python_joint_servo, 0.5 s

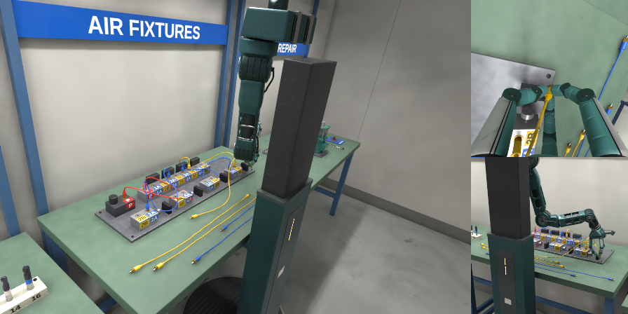R joints 63 6 95 16 -72 125, 253 -364 58, -20 -19 -96, -95 27 14, 7, tips 0 -12 151, 10 6 150, -11 6 151. Torso joints 792. Base. Camera -462 875 730, 50 -76 -41, -80 -59 12
arm.servo_j([1.105, 0.110, 1.667, 0.286, -1.252, 2.188])
arm.gripper.move(0.007)
arm.move_thumb(0.000, -0.012, 0.151)
arm.move_index(0.010, 0.006, 0.150)
arm.move_middle(-0.011, 0.006, 0.151)
torso.move(0.792)
base.move(0.000, 0.000, 0.000)

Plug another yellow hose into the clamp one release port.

arm.servo_j([1.138, 0.134, 1.751, 0.298, -1.365, 2.190])
arm.gripper.move(0.011)
arm.move_thumb(0.000, 0.008, 0.139)
arm.move_index(-0.014, -0.008, 0.131)
arm.move_middle(0.015, -0.008, 0.132)
